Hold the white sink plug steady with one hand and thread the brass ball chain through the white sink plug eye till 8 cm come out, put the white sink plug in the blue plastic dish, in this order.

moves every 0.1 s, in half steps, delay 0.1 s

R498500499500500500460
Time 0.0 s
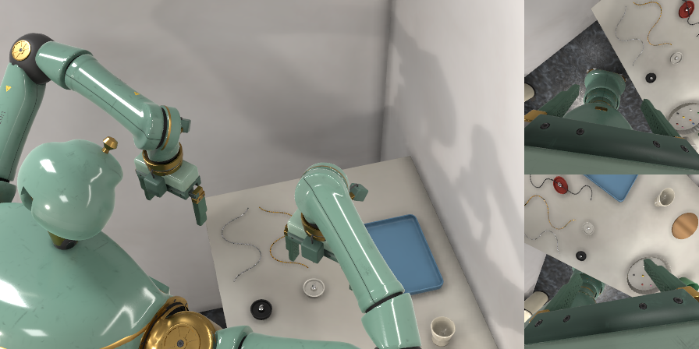C549 R509788443501600500583499444110e531756379 L441786481500600500583500444110e383726525

R498504503497496500460
R497512508492490501469 L498498499
R495526516482480501500
R491540526473468502500e508484566
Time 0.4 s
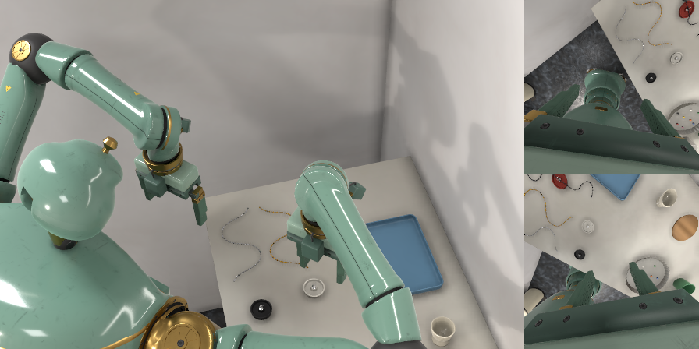C549 R509791445500600492587496452062e532756385 L441786481500600500583500444110e383726525

R490548533468462503500e506476579
R492552534465460504500e499472592
R492556537465458504500e492474597
R493556540465456504500e484476605
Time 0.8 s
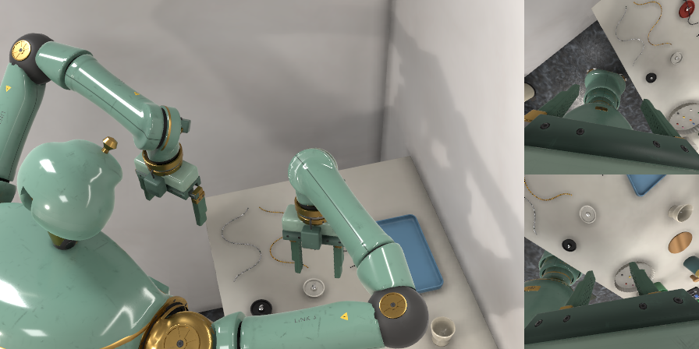C549 R507803453504594466598490483062e532750405 L441786481500600500583500444110e383726525

R492560541465456504500e475488614
R492562544466458502500e469510614
R492566547466458502500e461522616
R494568548468458503500e454530608
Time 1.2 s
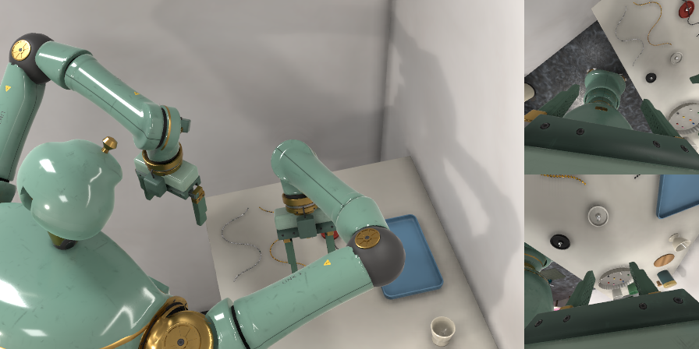C549 R506817463516581444598493518062e524751431 L441786481500600500583500444110e383726525

R494564541472466504500e456538589
R494560528480474503500e464540565
R496550515490484500500
R499532504497492500500
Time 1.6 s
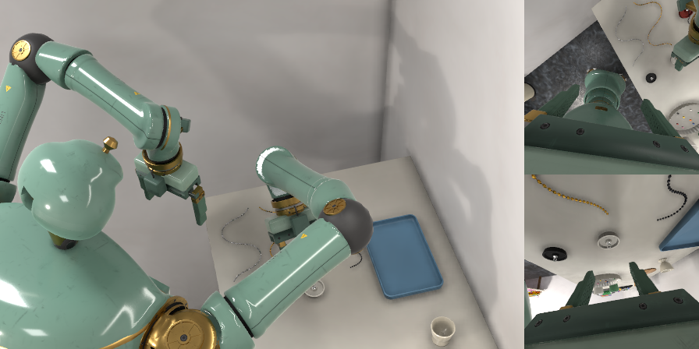C549 R505830469527571435592500538062e516759446 L441786481500600500583500444110e383726525

R500518500
R498508499
R500504500500500500500
hold
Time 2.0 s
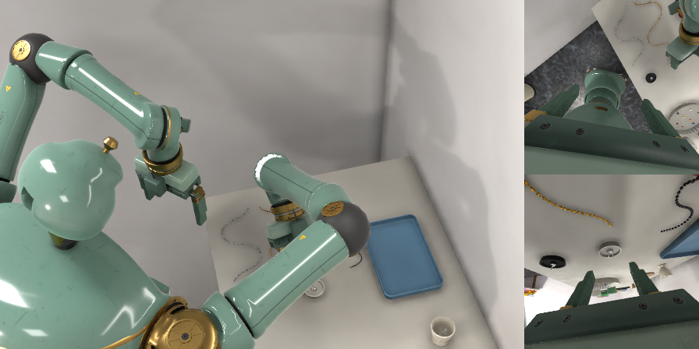C549 R505833469528571435592500539062e516761447 L441786481500600500583500444110e383726525

hold
R498498499
hold
hold
R498498499
hold
R498498499
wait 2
R502510497500496500500
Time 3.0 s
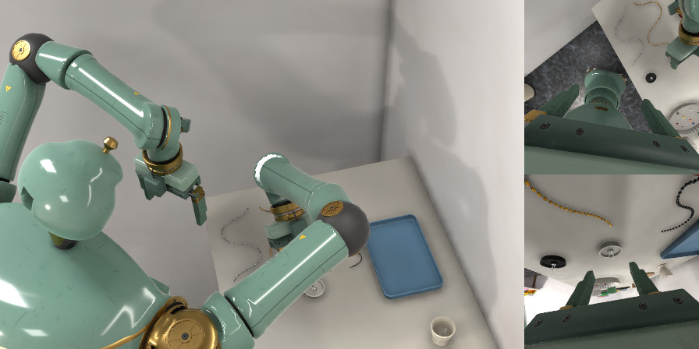C549 R505833469528571435592500539062e516761447 L441786481500600500583500444110e383726525

R504524495500492500500
R504534495500488500500
R505534496500488500500
R505528496500490500500
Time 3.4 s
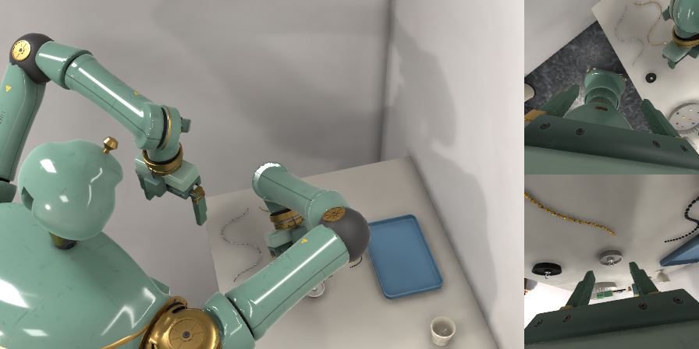C549 R506839468533570437589500547062e516767446 L441786481500600500583500444110e383726525

R502516497
R500506497
hold
R500500500
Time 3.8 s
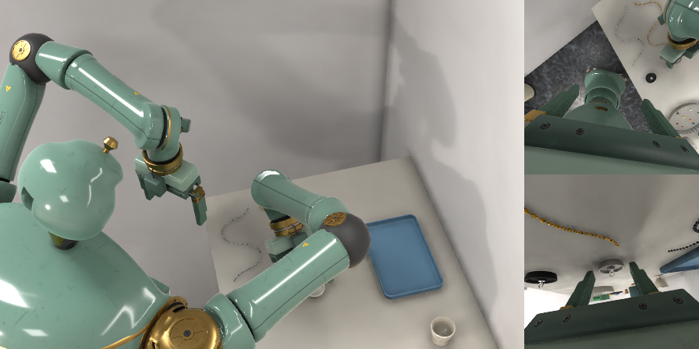C549 R506842468534570438587500548062e517768446 L441786481500600500583500444110e383726525

hold
R498500499501498498474 L498500499500500500460
L498500499500500500460
R498498499500500500500 L500500500500500500460
L500498500500500500460
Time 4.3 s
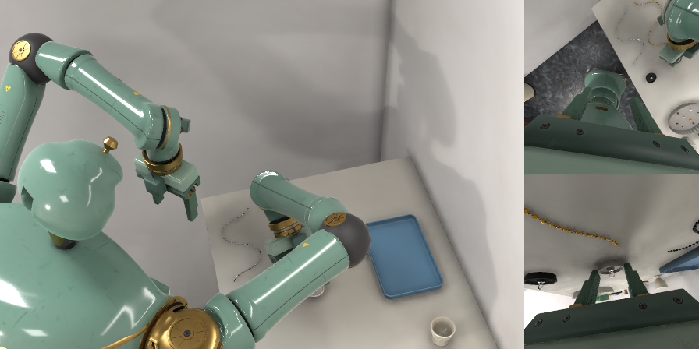C549 R506842468535570438587500549044e517768446 L441786481500600500583500444055e383727525

L498498499500500500470
R500498500500500500491
R500496500 L501500498
R500484500503500502500 L510508507501506498500
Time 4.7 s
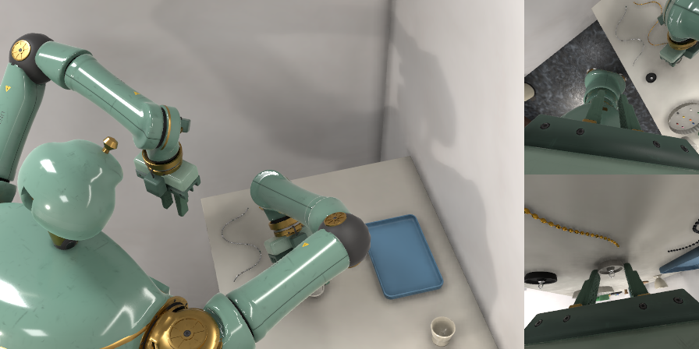C549 R506842468535570438587500549044e517768446 L441786481500600500583500444025e383727525

R500470500508500506500 L520520517502516497500
R496458505520502513500 L537536530502528494500
R494450508531502518500 L552550544503538492500
R492452511539502524500e544494425 L562558551504546491500
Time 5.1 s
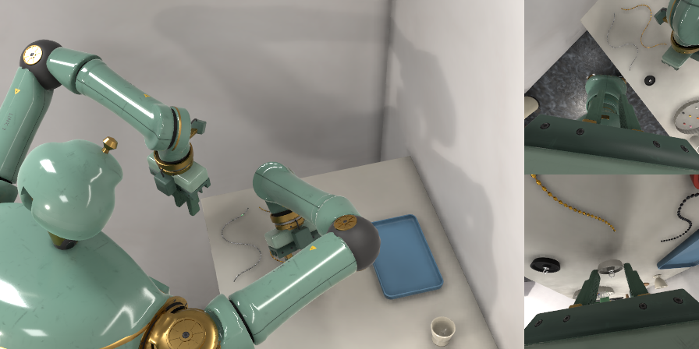C549 R506833469528582450587500549044e523763438 L449794488504600501570498428025e387737528

R490460513542502527500e541510418 L563560552504548491500
R493464512542502527500e535514416 L563560552504546491500
R492462514542502527500e530518417 L564562555504544491500
R489464514542502527500 L565562554504544491500
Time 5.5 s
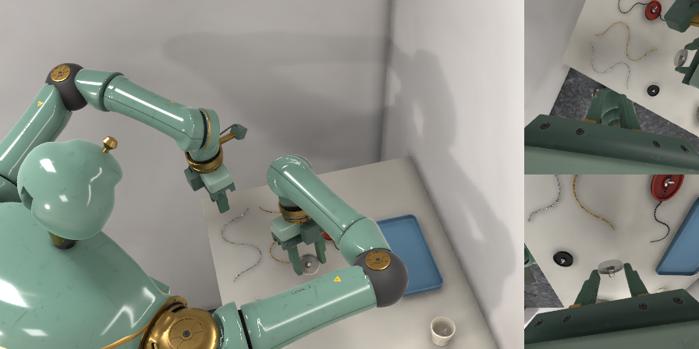C549 R504824473509598480588502548044e531765419 L463807500510599500540496409025e393756532

R491466516542504527500 L565560554506542489500
R492466514542502527500 L563560552507538490500
R492466514544502525500 L562560554506536492500
R492468514545502526500 L563560552504536491500
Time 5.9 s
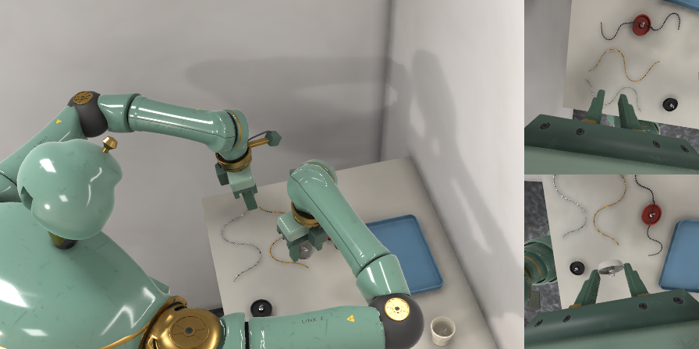C549 R502817476489599512588504547044e534770403 L477821512516599500511498401025e399772529

R491470516544502528500 L560564550504536491500
R492470514542502527500 L544564535503528492500
R490470513542502527500 L526560522502518494500
R492472511539502524500 L512546511504510495500
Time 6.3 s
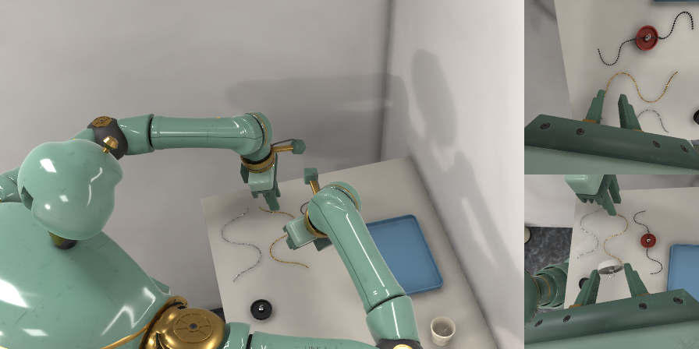C549 R500811479471585543588506548044e533774386 L487835520519598497490499401025e404783523

R494474511534502521500 L505530504502506497500
R497482508524502515500 L502514501
R498490503514502511500 L500506500
R497494500506500505500
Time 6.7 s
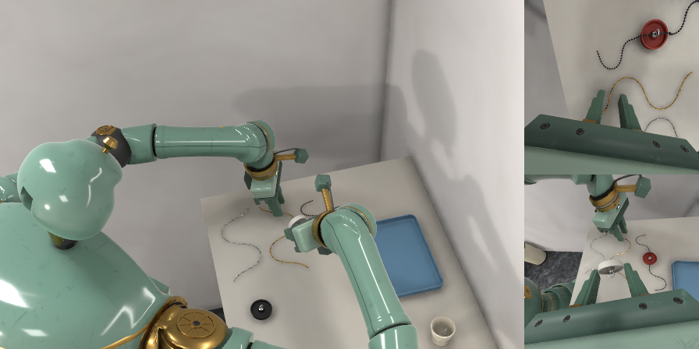C549 R500807481462571559588507548044e531775378 L488839521520598497487500401025e404786522

hold
hold
R500500500
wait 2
R498500499 L498498499
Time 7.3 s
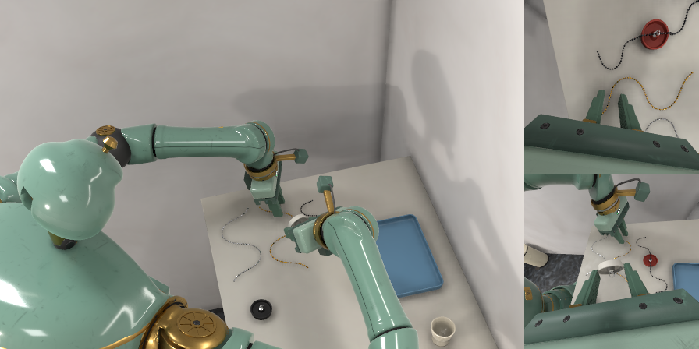C549 R499807481462571559587507548044e531775378 L488839521521598497487500401025e404786522

hold
R498500499 L498498499
hold
R498500499
R498500499502500501500
L500500500
L500506500
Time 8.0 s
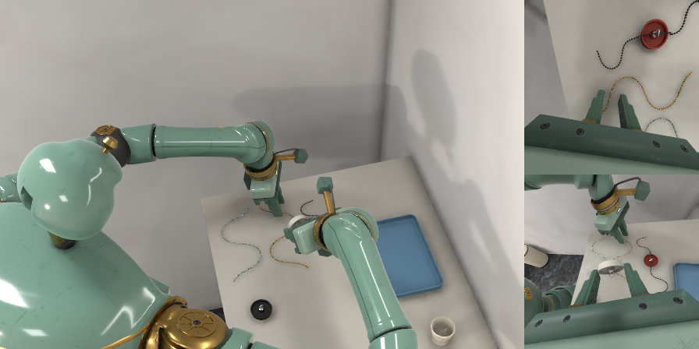C549 R499807481461570560587507548044e531775377 L488839521521598497487500401025e404786522

L500510500
L500510500
L500510500
L500510500
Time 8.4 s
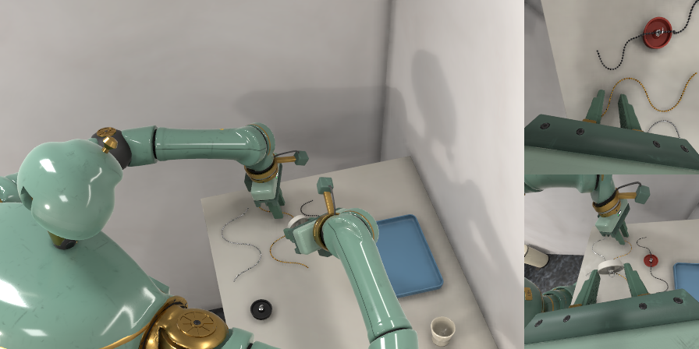C549 R499807481461570560587507548044e531775377 L488842521521598497487500401025e405787521

L500510500
L498510499
L498510499
L498498499
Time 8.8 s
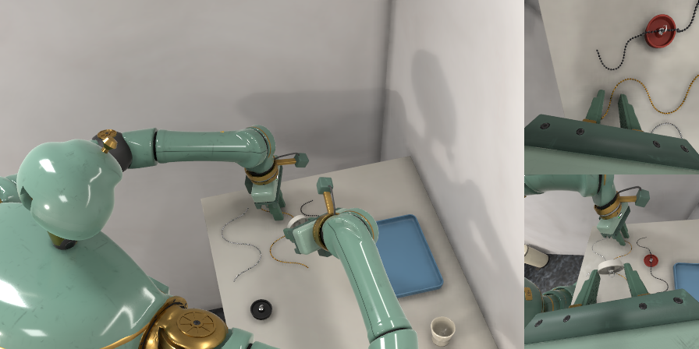C549 R499807481461570560587507548044e531775377 L488843521521598497487500401025e405788521

hold
hold
hold
L500500500
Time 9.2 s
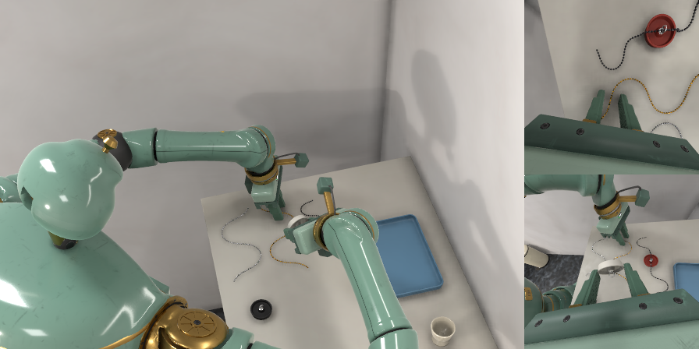C549 R499807481461570560587507548044e531775377 L488843521521598497487500401025e405788521

hold
L500498500500500500474
hold
hold
hold
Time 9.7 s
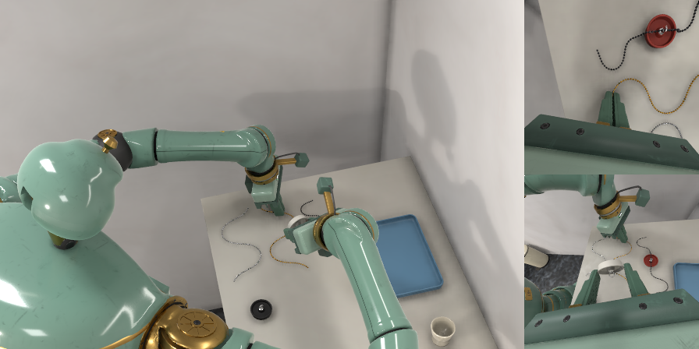C549 R499807481461570560587507548044e531775377 L488843521521598497487500401001e405787521

L498492499
L498478499500500497500
L500454500500500493500
L500432500500500490500
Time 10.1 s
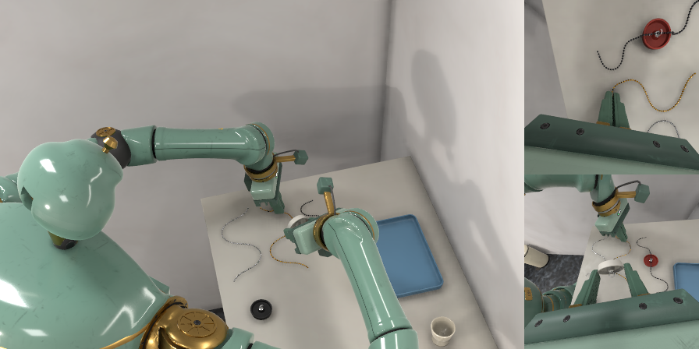C549 R499807481461570560587507548044e531775377 L488838521523597497487500401001e403786523

L497414500498500489500
L498402499498500486500
L500398500496500485500
L500394500496500482500
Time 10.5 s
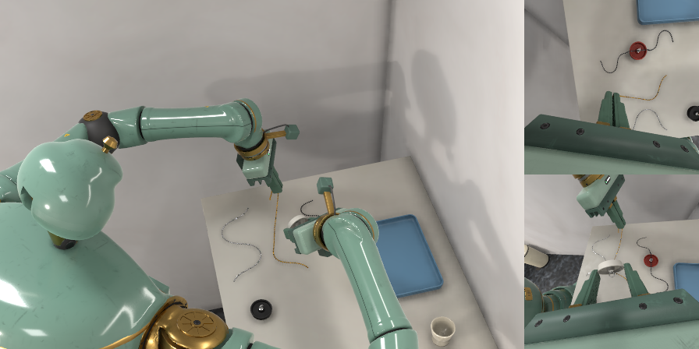C549 R499807481461570560587507548044e531775377 L488817521533594496487500401001e399777528

L498398499497500480500
L498404499497502480500
L500414500496500482500
L500426500496500485500
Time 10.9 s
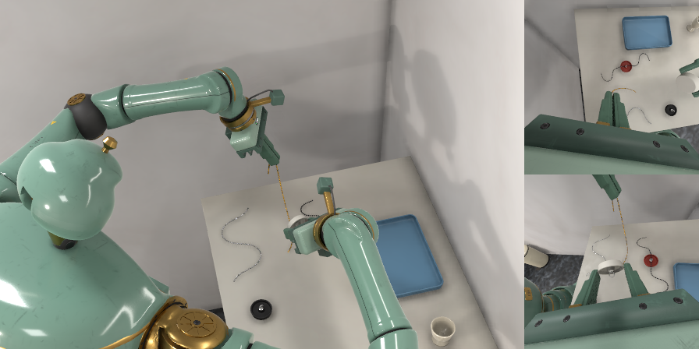C549 R499807481461570560587507548044e531775377 L488796521547588494487500401001e394770532

L498436499498500486500
L498448499498500486500
L500456497498500489500
L502464491499500492500
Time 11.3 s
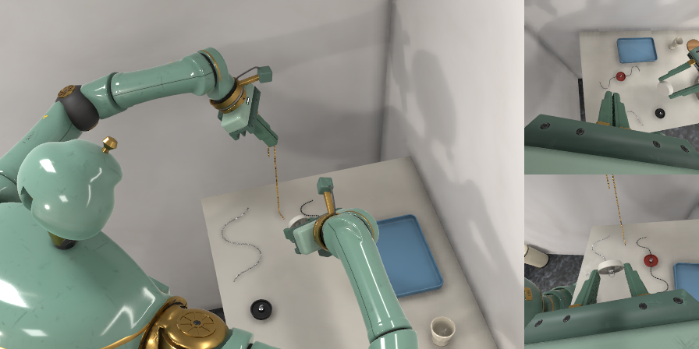C549 R499807481461570560587507548044e531775377 L488784521555583493487500401001e391766533

L506468482
L509470472
L513456460
L517430448
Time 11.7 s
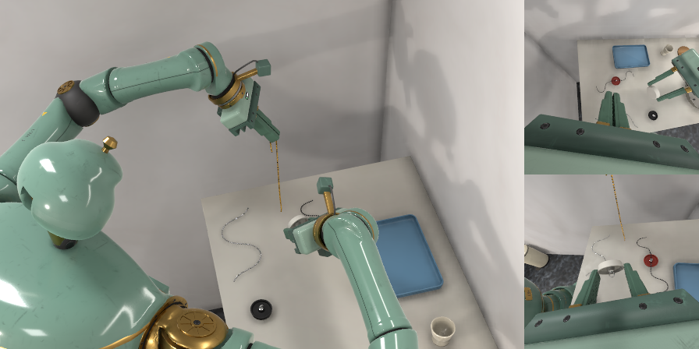C549 R499807481461570560587507548044e531775377 L490776515557582493487500401001e394761532

L519404434
L523384422
L524376418
L525380416
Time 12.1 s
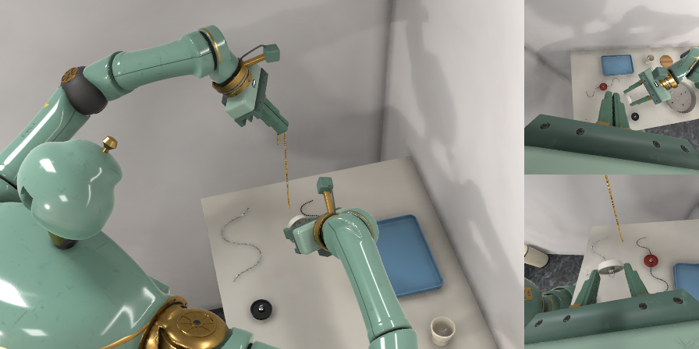C549 R499807481461570560587507548044e531775377 L495752499557582493487500401001e403742520

L524394421
L520418430
L516448445
L514472455
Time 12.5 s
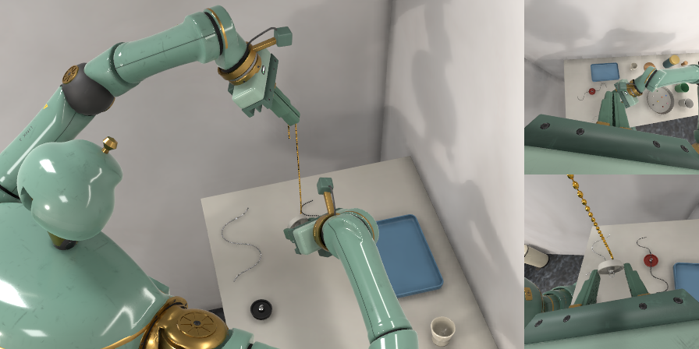C549 R499807481461570560587507548044e531775377 L500733483556582492487500401001e410728503

L510490467
L504500481
L502508491
L501516496
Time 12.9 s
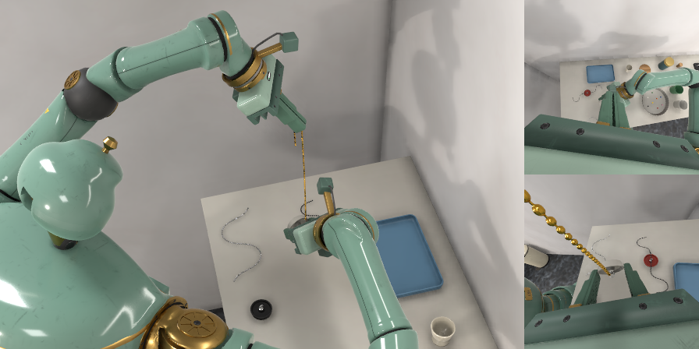C549 R499807481461570560587507548044e531775377 L501733479557582493487500401001e412727500

L500520497
L498522499
L499518502
L499512502
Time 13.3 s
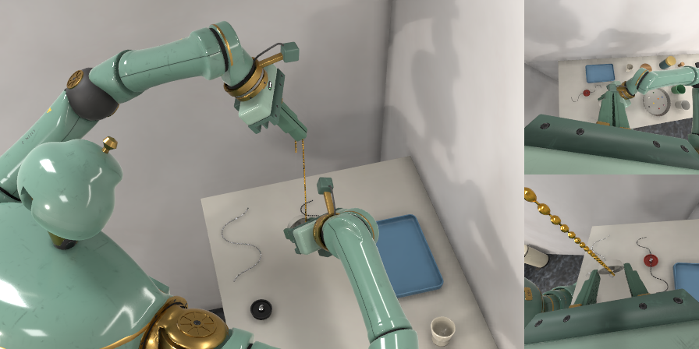C549 R499807481461570560587507548044e531775377 L501738478557582493487500401001e412730503

L498506499
hold
hold
hold
